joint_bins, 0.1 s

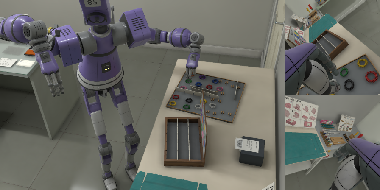R joints 17 126 28 101 116 -71 26, 430 -321 572, 0 0 -100, 100 0 0, 96, tips 15 -12 123, 21 106 124, 4 106 125, -13 107 122. L joints -27 33 63 111 95 -89 -68, 186 459 161, 6 -5 -100, -74 67 -7, 13, tips 15 -33 124, 24 -61 126, 7 -61 126, -10 -40 66. Torso joints 490. Base. Camera 1574 -434 1397, -71 30 -64, 43 90 -6

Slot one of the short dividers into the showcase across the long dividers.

128 128 128 128 128 128 128 255 128 128 128 128 128 128 128 128 128 128 128 128 131 127 118 116 124 130 111 36 128 128 128 128 128 128 128 128 128 128 128 128 128 128 128 128
